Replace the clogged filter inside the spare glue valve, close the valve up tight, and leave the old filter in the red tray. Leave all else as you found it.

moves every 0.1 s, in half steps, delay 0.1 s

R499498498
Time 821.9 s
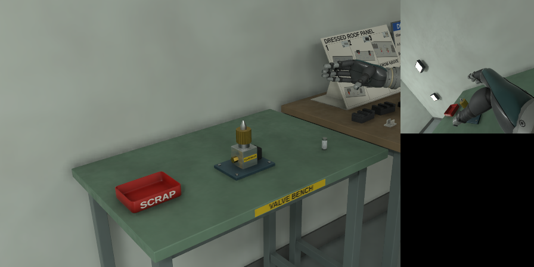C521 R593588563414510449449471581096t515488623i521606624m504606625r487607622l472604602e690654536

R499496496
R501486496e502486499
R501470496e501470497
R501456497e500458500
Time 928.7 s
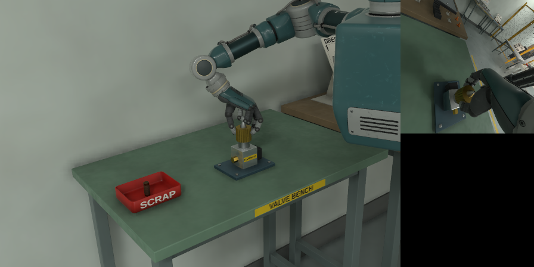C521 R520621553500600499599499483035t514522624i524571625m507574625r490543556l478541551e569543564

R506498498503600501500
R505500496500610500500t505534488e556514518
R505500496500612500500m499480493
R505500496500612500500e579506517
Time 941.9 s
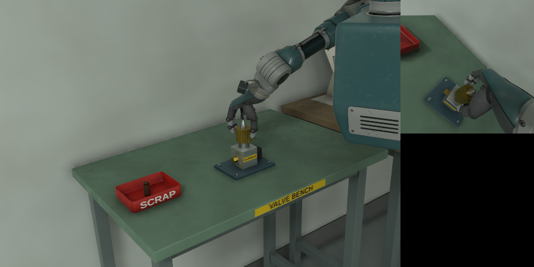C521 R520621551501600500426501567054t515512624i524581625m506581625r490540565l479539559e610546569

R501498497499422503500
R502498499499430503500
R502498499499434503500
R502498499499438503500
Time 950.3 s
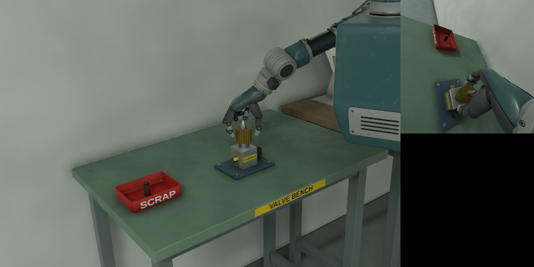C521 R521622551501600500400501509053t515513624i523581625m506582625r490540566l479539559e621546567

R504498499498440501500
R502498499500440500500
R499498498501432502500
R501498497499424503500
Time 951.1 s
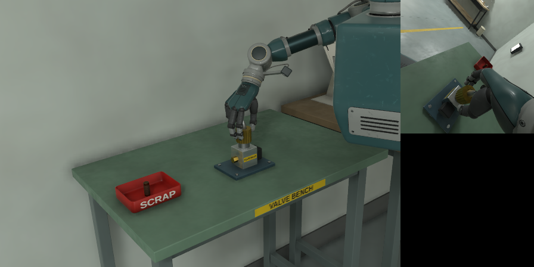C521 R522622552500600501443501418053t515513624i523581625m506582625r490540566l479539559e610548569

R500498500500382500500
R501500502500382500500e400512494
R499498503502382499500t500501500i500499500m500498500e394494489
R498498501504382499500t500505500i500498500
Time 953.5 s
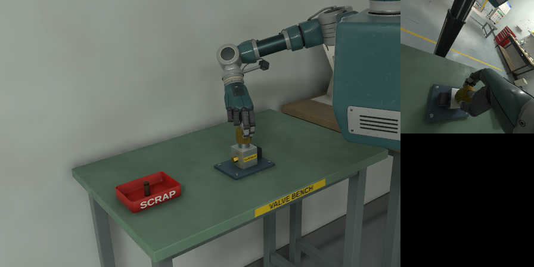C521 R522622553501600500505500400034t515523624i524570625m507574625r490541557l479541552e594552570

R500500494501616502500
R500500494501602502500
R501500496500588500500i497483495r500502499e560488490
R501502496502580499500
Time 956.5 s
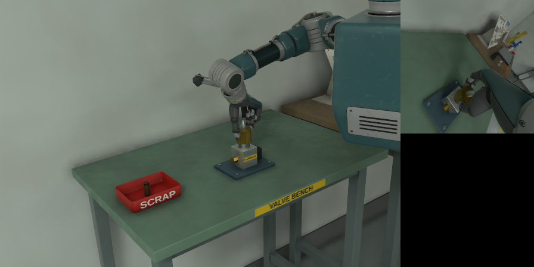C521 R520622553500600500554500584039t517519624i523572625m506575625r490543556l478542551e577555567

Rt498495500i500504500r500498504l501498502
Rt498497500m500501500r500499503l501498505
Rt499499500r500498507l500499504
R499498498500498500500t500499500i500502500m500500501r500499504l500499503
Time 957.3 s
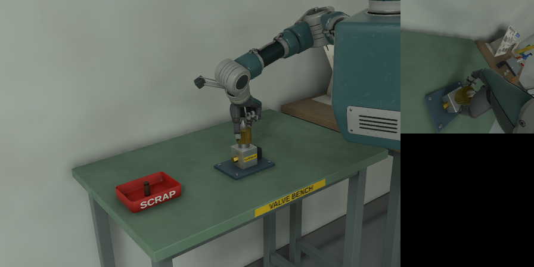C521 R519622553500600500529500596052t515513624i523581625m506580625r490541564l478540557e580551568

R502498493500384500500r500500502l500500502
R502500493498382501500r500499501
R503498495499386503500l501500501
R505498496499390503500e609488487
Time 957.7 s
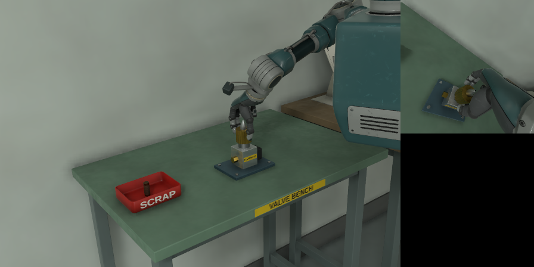C521 R520622551501600500439501579054t515513624i523581625m506581625r490540566l478539559e608548569

R505498496499400503500
R501498497499418503500
R501498497499430503500
R501498497499434503500
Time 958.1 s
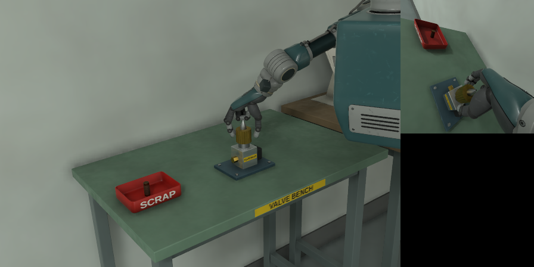C521 R521622551501600500404501530054t515513624i523581625m506581625r490540566l479539559e619546567

R502498499499436503500
R502498499498438501500
R502498499500440500500
R501498497500438500500e489510506
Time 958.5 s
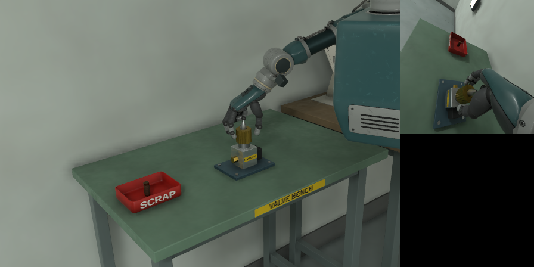C521 R521622552501600500401501483054t515513624i523581625m506581625r490540566l479539559e621544567

R501498497499430503500
R503498497499422503500
R502498499500414500500
R502498499500400500500
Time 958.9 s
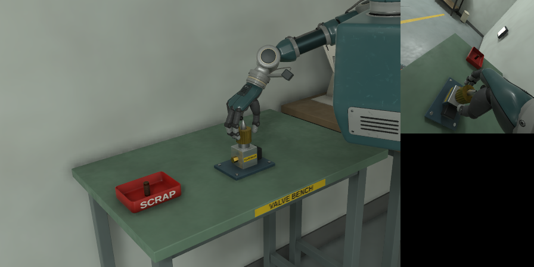C521 R522622552500600500426500432054t515513624i523581625m506581625r490540566l479539559e612547569

R500498500498388501500
R500498500498384501500e404542503
R498498501500384500500
R501502502502384499500e397510493
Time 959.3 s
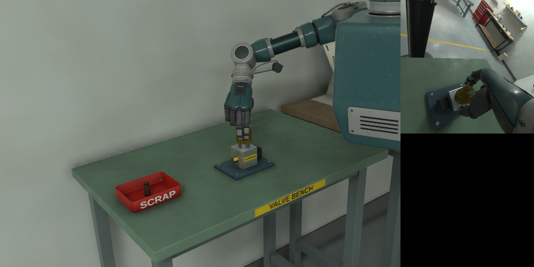C521 R522622553499600500487500401054t515513624i523581625m506581625r490540566l479539559e598551570

R498498501502382499500t500502500i500499500m500499500
R498498501502382499500t500506500i500497500m500497500r500500499l500500499e409492485
R498498501504382499500t500503500r500500501l500499500
R496498501504384499500t500506500i500497500m500497500r500501500l500499500e438488484
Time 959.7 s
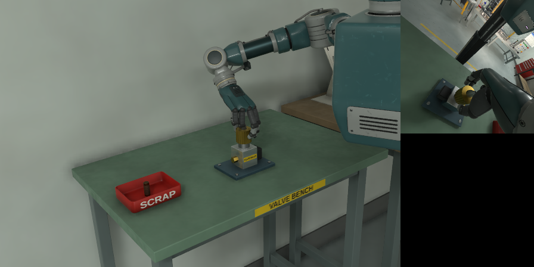C521 R521622553499600499566500425051t515515624i523580625m506580625r490540566l479539559e579552567

R497500499504398499500t500499500i500499500m500499500r500500501l500500501
R499498498504440499500t500505500i500495500m500494500
R502500499502478499500t500509500i500489500m500489500
Rt500508499i500496500m500496499r500500499l500500499
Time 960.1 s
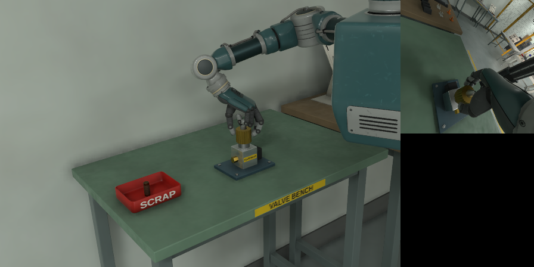C521 R520622553500600499599500483044t515518624i523577625m506577625r490540566l479539560e571550565

R500500500502500499500t501520495i499493498m500492497r500500497l501500497
Rt503533489i499488496m500486494
R501500497502514499500t503533488i499486496m500484494r500500497l501501497
R505498496500554500500t504534488i498484496m499481494r500500497l501500497e512502505
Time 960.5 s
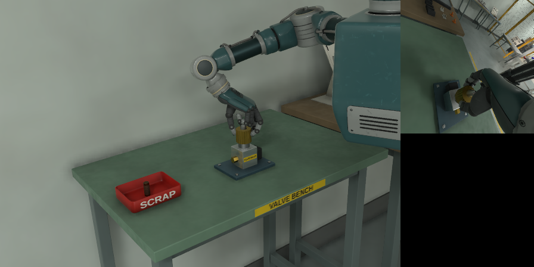C521 R520622554500600500599500485035t515523624i523571625m506574625r490540564l479539557e570551565

R506498498500592500500t504533489r500500497l500500498
R507498496500610500500t503531489i498485496m499482494r500500497l500500498
R506498494500614500500t504533488i499484496m500481494r500500497l500500498e566510515
R505500494500614500500t504534488l500501498e574504515
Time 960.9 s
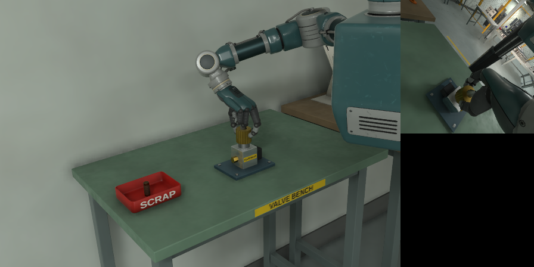C521 R521622554500600500569500427034t515523624i523571625m506574625r490540560l479539554e580552568

R505500494500614500500r500501498l500501498
R504500492500614500500r500501498
R504500492500612500500e604494503
R502500493500612500500r499501499l500501499
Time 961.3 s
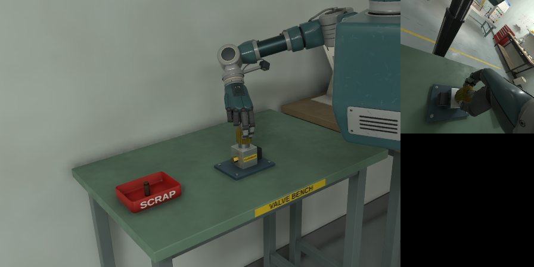C521 R522622553500600500503500400034t515523624i524570625m506574625r490540558l479540552e594553569

R502500493500612500500
R502500493500604500500
R502502493502594499500r500502499
R501502496502584499500
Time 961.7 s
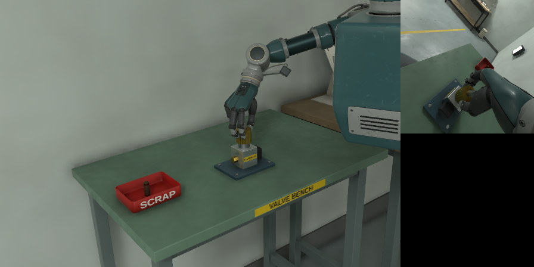C521 R522622552501600500431500427034t515523624i524571625m506574625r490541557l478541551e614551568

R501502496503574501500e539486492
R501502496501568502500
R501502496500566500500
R501502496501566497500
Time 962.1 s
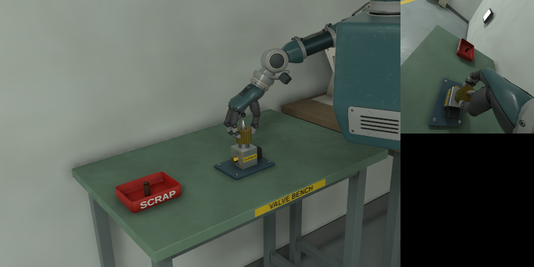C521 R521622552500600500403500474034t515523624i525571625m506574625r490543556l478541551e622549566

R501502496502568499500
R501502496502570499500
R499502498502578499500
R499502498502588499500
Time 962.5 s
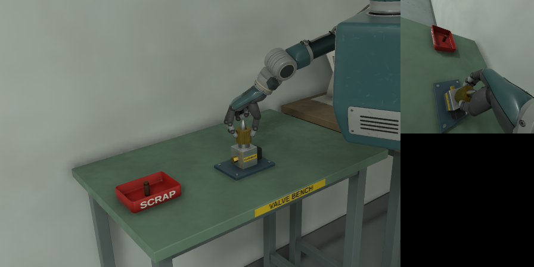C521 R521622551500600500404500529034t516523624i525571625m506574625r490543556l478541551e620551567

R499502498502598499500
R497502499502606499500
R498500501502612499500e389526508
R498500501501614497500
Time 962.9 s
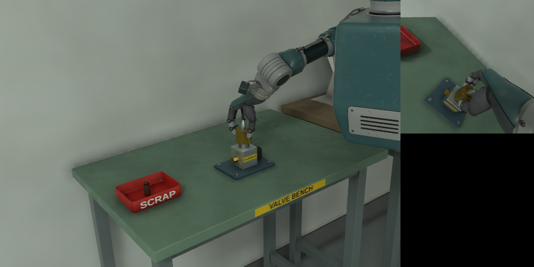C521 R520622552499600500448500585034t516523624i525571625m506574625r490543556l478541551e602556569

R500500500501598497500
R502500499501572497500e435516493
R504498501502546499500t508533488i497486496m499481493
R504498499502530499500
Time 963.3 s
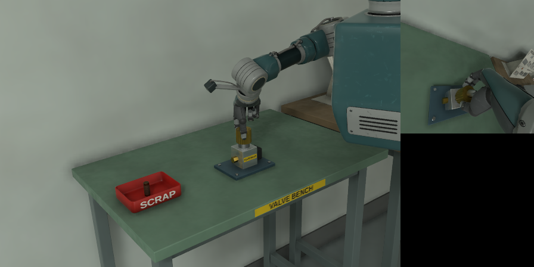C521 R519622552499600500508500600034t511523624i525569625m507574626r490543556l478541551e587560568

R504498499499520498500t511532489i497488497m498482494
R504498499499512498500
hold
R506500498502504499500t511531490
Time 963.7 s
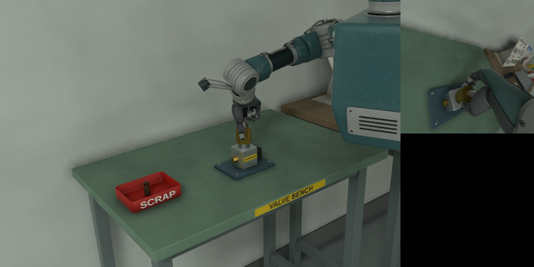C521 R519622552500600500519500598034t512523624i525569625m507574625r490543556l478541551e585560568

hold
hold
R504498499499510498500t513531490
R504498499500514500500e489492499
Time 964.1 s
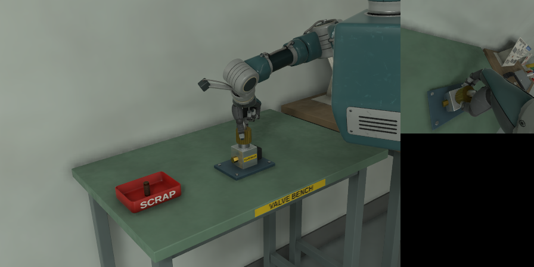C521 R519622552500600500519500598034t512522624i525569625m507574625r490543556l478541551e585561568

R506500498500514500500t514531489
R506498498500512500500i497489497m498483494e492488500
hold
Rt516532489
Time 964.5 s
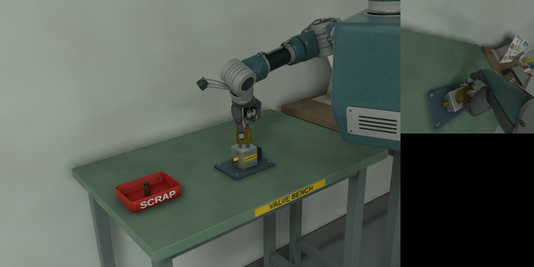C521 R519622552499600500526500597034t511522624i525569625m507574625r490543556l478541551e583559568

hold
Rt517533489i497488497m499482494
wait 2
Rt509517496i498493498m500491497
Rt499500500i499500500m500500501
Rt500499500i500501500m500501500
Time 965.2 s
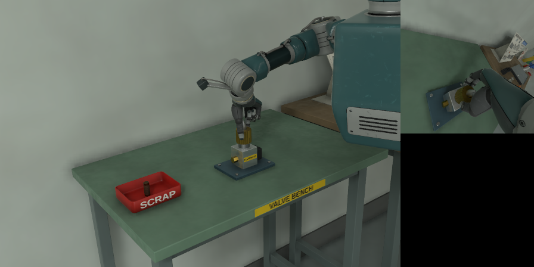C521 R519622552500600500526500596035t512522624i525569625m506574625r490543556l478541551e583558568

Rt500499500i500502500m500502500
Rt501500500i500502500m500503500
Rt500499500i500502500m500503500
Rt502494500i499507500m500506500r500498503l500500502
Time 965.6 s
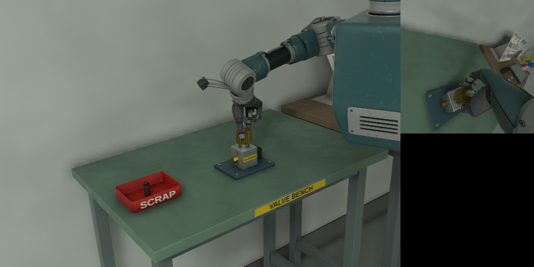C521 R520622553500600500528500596041t511518625i526572625m506577626r490543556l478541551e583558568

Rt503494500i499506500m500503500r500497504l500499503
Rt503497500i499504500m500501500r500498506l501498506
Rt502501500i499501500m500498500
R501486496t501498500i499504500m500502500r500500502l500500503e498488501
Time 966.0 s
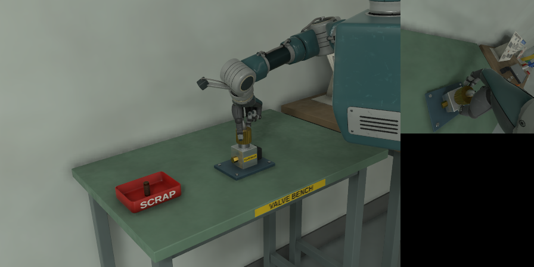C521 R520622553500600500528500596051t514513625i524578625m506580626r490540561l479540556e583559568

R501464496r500500502l500500502e499466504
R501440497t500496500i500504500m501504500r500500502l500500502e499446504
R501424497r500500502e504434505
R509412501499490503500t500495500i500504500m500504500r500500502
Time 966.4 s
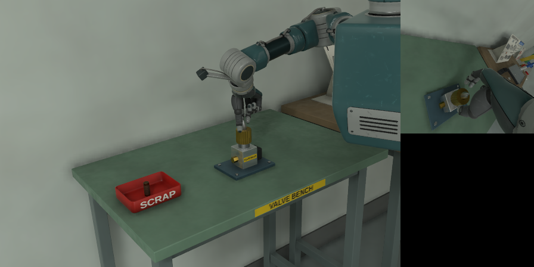C521 R520613553500600500528500596057t515511625i524583625m506583626r490540564l478539559e582552568

R521406508495474510500t500492500i500508500m500508500e569426506
R536416516493456517500t500496500i500504500m500504500e626442507
R548432519491442526500t500493500i500507500m500507500e666486494
R551454522493436530500t500492500i500508500m500508500e692520477
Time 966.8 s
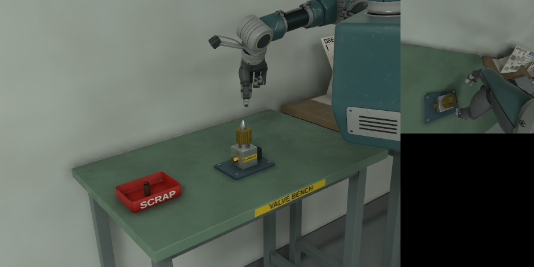C521 R526594555489599494498506600071t515504625i524590626m506590626r490540566l478540559e606539569

R550466524498434532500
R549478522500434534500
R548484520503436535500
R541490518506446532500
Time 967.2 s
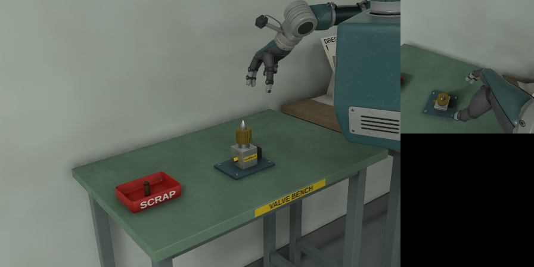C521 R535588560473595485457502590085t515497625i524597625m506597626r490540566l478540559e636545561

R532494515506460527500
R518498511503474518500
R511500507501486510500
R505500503502494506500
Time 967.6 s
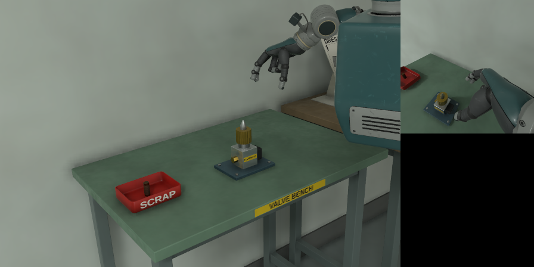C521 R540587563463591480435490575085t515497625i524597625m506597626r490540566l478540559e656551547

R502500499501498502500
R501500497500498500500
hold
hold
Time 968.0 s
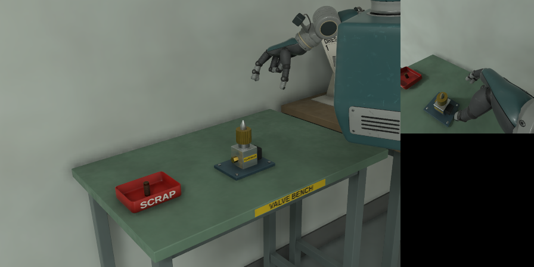C521 R541587563462590479433489574085t515497625i524597625m506597626r490540566l478540559e658551545

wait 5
R499500496
hold
hold
R499500496
hold
hold
R499500498501500502500
hold
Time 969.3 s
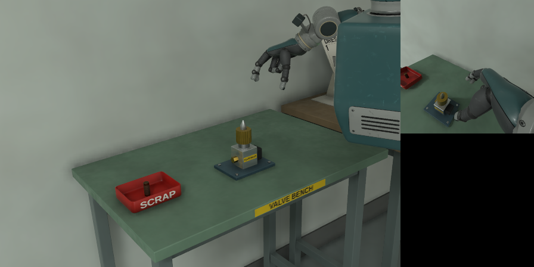C521 R541587563462590479433489574085t515497625i524597625m506597626r490540566l478540559e658551545

hold
hold
hold
hold
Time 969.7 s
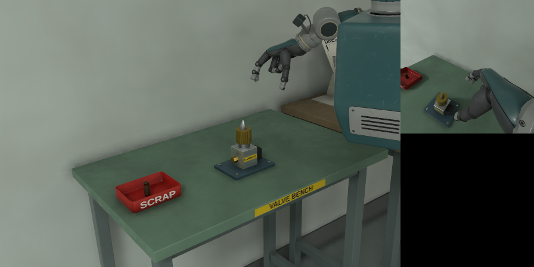C521 R541587564461590479433488574085t515497625i524597625m506597626r490540566l478540559e658551545

hold
hold
hold
hold
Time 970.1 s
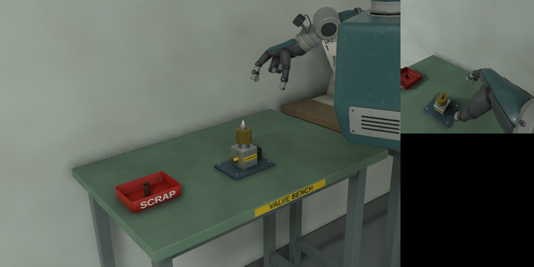C521 R541587564461590479433488574085t515497625i524597625m506597626r490540566l478540559e658551545

done
